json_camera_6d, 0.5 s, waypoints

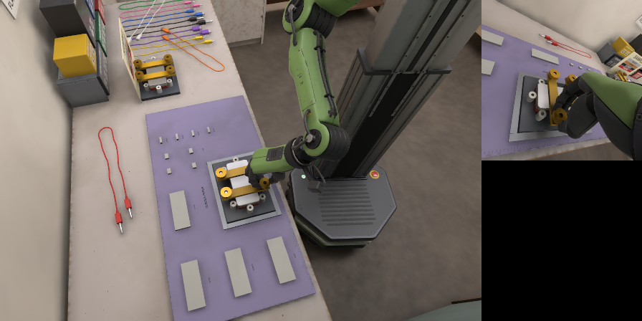R 59 55 732, 1 51 86, -97 -20 13, 14, tips 5 32 123, 26 59 124, 10 63 125, -10 43 55. Base. Camera 728, 1 -51 -86
{"arm": {"position": [0.059, 0.055, 0.732], "rotation": [-0.240, 0.837, -0.491, -0.971, -0.204, 0.128], "gripper": 0.014, "thumb": [0.005, 0.032, 0.123], "index": [0.026, 0.059, 0.124], "middle": [0.010, 0.063, 0.125], "ring": [-0.010, 0.043, 0.055]}, "base": [0.000, 0.000, 0.000]}

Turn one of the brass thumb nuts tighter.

{"arm": {"position": [0.061, 0.057, 0.731], "rotation": [-0.244, 0.836, -0.492, -0.970, -0.207, 0.129], "gripper": 0.028, "thumb": [0.007, 0.022, 0.123], "index": [0.026, 0.069, 0.125], "middle": [0.012, 0.071, 0.125], "ring": [-0.010, 0.042, 0.058]}, "base": [0.000, 0.000, 0.001]}
